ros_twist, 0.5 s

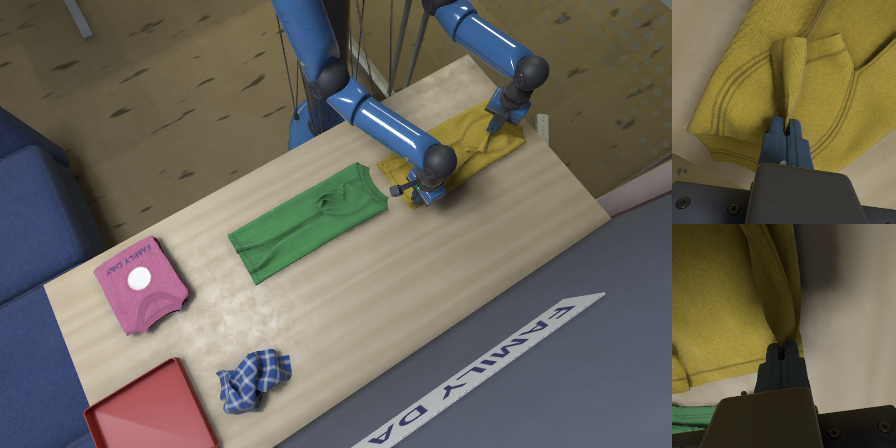R 516 -71 31, 0 0 -100, 100 1 0, 4. L 449 234 47, 2 0 -100, -90 -44 -2, 4. Base. Camera 714 -448 993, -25 15 -96, 51 86 0

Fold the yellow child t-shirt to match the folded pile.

right_twist: {linear: {x: -0.003, y: 0.000, z: -0.005}, angular: {x: 0.00, y: 0.00, z: 0.00}}
right_gripper: {position: 0.006}
left_twist: {linear: {x: -0.016, y: -0.001, z: -0.029}, angular: {x: 0.00, y: 0.05, z: 0.13}}
left_gripper: {position: 0.005}
cmd_vel: {linear: {x: 0.000, y: 0.000}, angular: {z: 0.000}}
